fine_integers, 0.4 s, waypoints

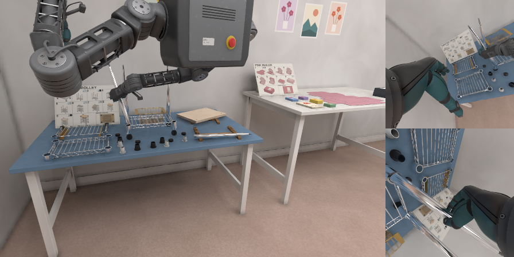R 551 201 253, 89 -31 -34, 21 93 -30, 15, tips 16 31 124, 21 61 125, 5 61 125, -12 60 121. L 295 458 500, 0 0 -100, -100 0 0, 96, tips 15 12 123, 21 -106 124, 4 -106 125, -13 -107 122. Base. Camera -744 535 529, 78 -52 -34, -55 -84 2
55149,20102,25277,168,19467,-4400,1518,1622,3099,12419,2100,6147,12511,454,6087,12455,-1207,5986,12141,29469,45810,49973,-22202,22217,16,9600,1503,1197,12309,2111,-10564,12424,400,-10618,12530,-1255,-10691,12153,0,0,0

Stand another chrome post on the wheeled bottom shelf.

55206,20185,24730,453,18868,-4149,51,1322,5300,11619,2005,4909,12074,454,5388,12155,-1248,5707,12012,29546,45794,49949,-22205,22212,4,9600,1501,1196,12309,2111,-10563,12425,400,-10617,12531,-1256,-10692,12153,38,-2,-7
